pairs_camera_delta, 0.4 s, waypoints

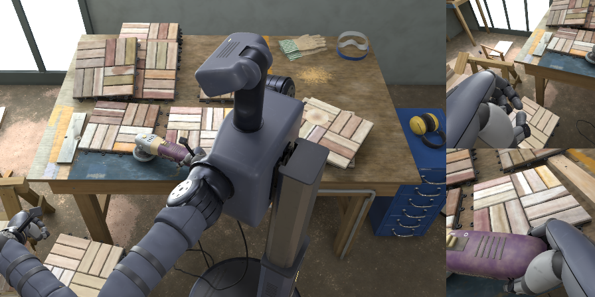R -150 44 1703, -62 28 73, 54 -52 66, 39, tips 13 11 127, 20 72 125, 3 58 126, -12 58 122, -28 60 109. L -494 224 1209, 35 35 87, 66 57 -49, 0, tips 18 -37 106, 19 -56 108, 6 -44 74, -10 -40 66, -21 -39 60. Base. Camera 1380, 1 -66 -75

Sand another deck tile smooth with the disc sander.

R: position x=-72 y=-18 z=+14 rotation rx=+2.3 ry=-3.1 rz=+2.0 grip=-16 thumb thumb_x=+3 thumb_y=+22 thumb_z=-1 index index_x=+0 index_y=-19 index_z=-5 middle middle_x=+1 middle_y=-12 middle_z=-6 little little_x=+0 little_y=+0 little_z=+0 | L: position x=+1 y=+1 z=-1 rotation rx=-0.1 ry=+0.2 rz=+0.1 thumb thumb_x=+0 thumb_y=-1 thumb_z=+0 index index_x=+0 index_y=+0 index_z=+0 middle middle_x=+0 middle_y=+0 middle_z=+0 ring ring_x=+0 ring_y=+0 ring_z=+0 little little_x=+0 little_y=+0 little_z=+0 | base forward=+0 left=+0 turn_left=+0.0
